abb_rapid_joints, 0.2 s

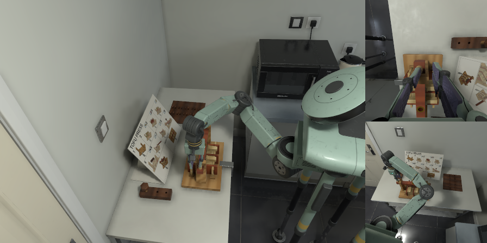R joints 42 110 -67 106 -63 106 -27, 629 118 206, -1 0 -100, 99 17 -1, 29. Torso joints 609. Base. Camera 368 864 1227, 28 -67 -69, -94 -32 -7
MoveAbsJ [41.7,109.7,-66.8,106.2,-63.1,105.5,-27.3], vmax, fine, tool0;
g_MoveTo 29.0;
Set_torso [608.7];
Set_base [0.0,0.0,0.0];

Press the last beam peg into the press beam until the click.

MoveAbsJ [38.7,110.6,-66.9,101.2,-64.1,106.7,-31.4], vmax, fine, tool0;
g_MoveTo 56.9;
Set_base [0.1,-0.2,0.0];
